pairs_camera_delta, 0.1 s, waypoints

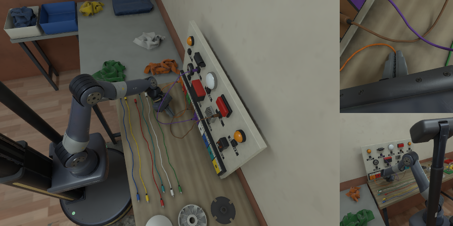R 11 9 1059, 53 70 48, -53 72 -45, 3. Base. Camera 925, 4 -52 -86

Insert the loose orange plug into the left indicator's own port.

position x=-30 y=-23 z=+1 rotation rx=-0.2 ry=+0.4 rz=+0.3 grip=-3 | base forward=+0 left=+0 turn_left=+0.0
